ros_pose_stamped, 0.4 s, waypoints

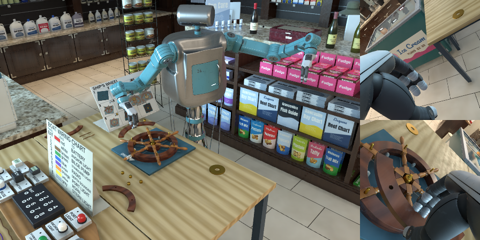R 116 -508 120, 0 0 -100, 99 11 0, 26, tips 15 25 124, 21 65 125, 4 65 125. L 539 380 329, 0 0 -100, -59 81 0, 30, tips 15 -24 124, 21 -69 125, 4 -70 125. Base. Camera 1634 -1116 991, -76 46 -47, 53 85 -3
right_pose: {position: {x: 0.1156, y: -0.5077, z: 0.1195}, orientation: {x: 0.668, y: 0.744, z: 0.000, w: 0.002}}
right_gripper: {position: 0.0256}
right_thumb: {thumb_x: 0.0148, thumb_y: 0.0247, thumb_z: 0.1241}
right_index: {index_x: 0.0205, index_y: 0.0651, index_z: 0.1252}
right_middle: {middle_x: 0.0039, middle_y: 0.0655, middle_z: 0.1254}
left_pose: {position: {x: 0.5390, y: 0.3795, z: 0.3289}, orientation: {x: -0.308, y: 0.951, z: 0.001, w: 0.001}}
left_gripper: {position: 0.0305}
left_thumb: {thumb_x: 0.0152, thumb_y: -0.0242, thumb_z: 0.1241}
left_index: {index_x: 0.0209, index_y: -0.0694, index_z: 0.1255}
left_middle: {middle_x: 0.0039, middle_y: -0.0700, middle_z: 0.1255}
base: {forward: 0.0000, left: 0.0000, turn_left: 0.000}

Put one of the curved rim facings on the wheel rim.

right_pose: {position: {x: 0.1262, y: -0.4804, z: 0.0898}, orientation: {x: 0.627, y: 0.779, z: 0.002, w: 0.001}}
right_gripper: {position: 0.0109}
right_thumb: {thumb_x: 0.0166, thumb_y: 0.0437, thumb_z: 0.1189}
right_index: {index_x: 0.0210, index_y: 0.0543, index_z: 0.1219}
right_middle: {middle_x: 0.0041, middle_y: 0.0586, middle_z: 0.1231}
left_pose: {position: {x: 0.5390, y: 0.3794, z: 0.3292}, orientation: {x: -0.308, y: 0.951, z: 0.001, w: 0.001}}
left_gripper: {position: 0.0307}
left_thumb: {thumb_x: 0.0153, thumb_y: -0.0243, thumb_z: 0.1241}
left_index: {index_x: 0.0209, index_y: -0.0695, index_z: 0.1255}
left_middle: {middle_x: 0.0040, middle_y: -0.0694, middle_z: 0.1254}
base: {forward: -0.0002, left: 0.0000, turn_left: 0.000}
